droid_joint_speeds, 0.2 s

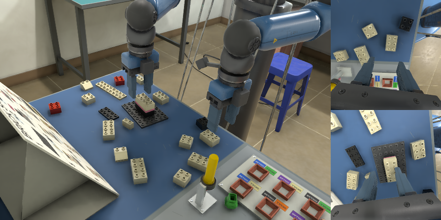R joints -28 -11 102 0 -90 -53, 330 -83 84, 0 0 -100, -99 16 0, 42. L joints -12 -25 115 0 -90 93, 275 174 99, 0 0 -100, -99 15 0, 52. Torso joints 820. Base. Camera 785 457 539, -58 -55 -59, -72 69 7

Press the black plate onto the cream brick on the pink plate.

[0.51, 0.28, -0.28, 0.01, 0.01, -0.68, 0.45, 0.00, 0.00, 0.00, 0.00, 0.00, 0.00, 0.45, 0.000, 0.000, 0.000, 0.00]
